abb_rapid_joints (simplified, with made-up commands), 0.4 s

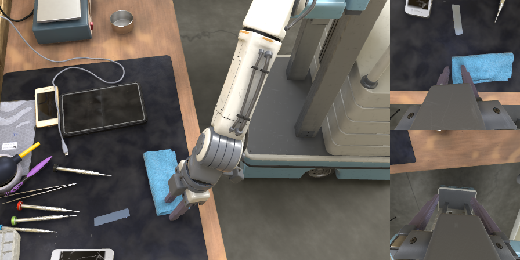R joints -44 15 119 0 46 44, 537 60 945, 0 0 -100, 0 -100 0, 80. L joints 65 66 66 27 40 -68, 595 702 767, 34 5 -94, 28 -96 5, 28. Torso joints 658. Camera 562 1022 1569, -2 -54 -84, -100 -1 2
T_ROB_R: MoveAbsJ [-43.6,15.5,118.8,0.0,45.7,43.7], v10, fine, tool0;
T_ROB_R: g_MoveTo 80.0;
T_ROB_L: MoveAbsJ [65.4,65.6,66.0,26.9,40.2,-68.1], v10, fine, tool0;
T_ROB_L: g_MoveTo 28.3;
Set_torso [658.4];

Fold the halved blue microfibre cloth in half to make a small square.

T_ROB_R: MoveAbsJ [-43.6,15.5,118.7,0.0,45.8,43.7], v10, fine, tool0;
T_ROB_L: MoveAbsJ [65.1,65.2,67.8,27.8,38.9,-68.9], v20, fine, tool0;
T_ROB_L: g_MoveTo 23.1;
